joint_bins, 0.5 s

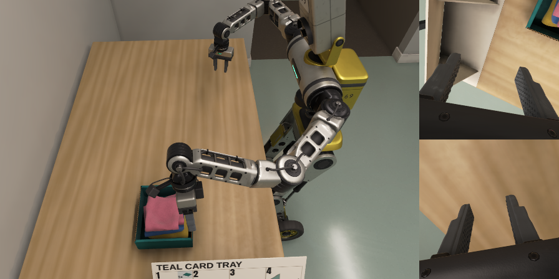R joints 69 81 -77 121 83 -85 -29, 345 -346 132, -1 0 -100, 93 -36 -1, 40. L joints 95 50 -74 57 62 -114 2, 511 494 303, -8 31 -95, 3 -95 -31, 66. Torso joints 435. Base. Camera 484 865 1128, -4 -61 -79, -100 7 0

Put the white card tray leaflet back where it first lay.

128 128 128 128 128 128 128 93 178 128 18 107 163 127 109 153 128 128 128 128
